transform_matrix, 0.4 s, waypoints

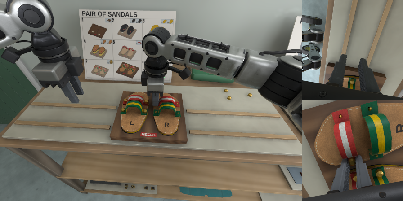R 469 6 65, -1 -1 -100, -100 2 1, 13. L 400 235 147, 0 0 -100, 100 0 0, 24. Base. Head 3 46. Camera 121 4 425, 69 4 -72, 5 -100 0
right matrix: -0.018 -1.000 -0.005 0.469 -1.000 0.018 -0.008 0.006 0.008 0.005 -1.000 0.065; gripper: 0.013
left matrix: 0.002 1.000 0.001 0.400 1.000 -0.002 -0.002 0.235 -0.002 0.001 -1.000 0.147; gripper: 0.024
base: 0.000 0.000 0.000
head: 0.053 0.802

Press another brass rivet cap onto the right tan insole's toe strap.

right matrix: -0.017 -1.000 -0.006 0.469 -1.000 0.017 -0.009 0.005 0.009 0.006 -1.000 0.065; gripper: 0.028
left matrix: 0.001 1.000 0.000 0.400 1.000 -0.001 -0.002 0.234 -0.002 0.000 -1.000 0.147
head: 0.051 0.801
